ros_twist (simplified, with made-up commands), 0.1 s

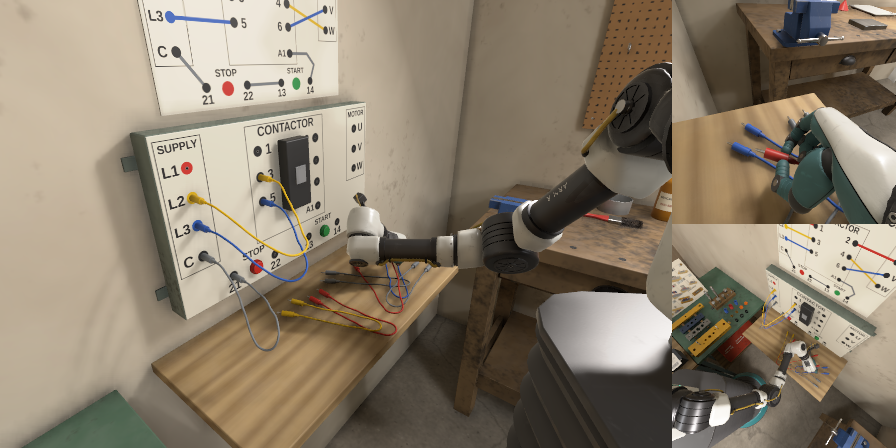R 301 -639 43, 15 -48 -86, -95 -30 0, 1, tips 18 35 106, 19 56 108, 7 45 63, -10 42 56, -22 42 51. Base. Camera 349 273 549, 10 -91 -41, -99 -10 -2

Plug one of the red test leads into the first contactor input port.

twist: {linear: {x: 0.053, y: 0.047, z: 0.111}, angular: {x: 0.01, y: -0.19, z: 0.27}}
gripper: {position: 0.000}
thumb: {thumb_x: 0.000, thumb_y: 0.000, thumb_z: 0.000}
index: {index_x: 0.000, index_y: 0.000, index_z: 0.000}
middle: {middle_x: 0.000, middle_y: 0.000, middle_z: 0.000}
ring: {ring_x: 0.000, ring_y: 0.000, ring_z: 0.000}
little: {little_x: 0.000, little_y: 0.000, little_z: 0.000}
cmd_vel: {linear: {x: 0.000, y: 0.000}, angular: {z: 0.00}}
